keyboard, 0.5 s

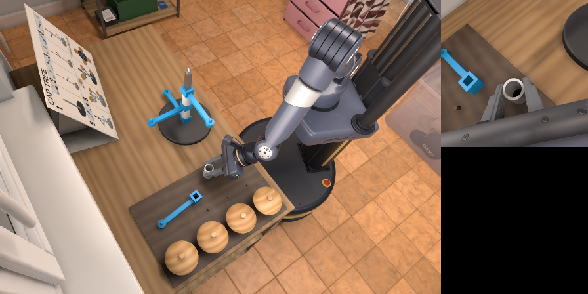R 90 953 446, -71 70 -5, -8 -1 100, 30. Base. Camera 1005, 12 87 48, 99 -13 0

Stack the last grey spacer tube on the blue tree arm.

> a5 r83 w17 k5 q8 l1 x11
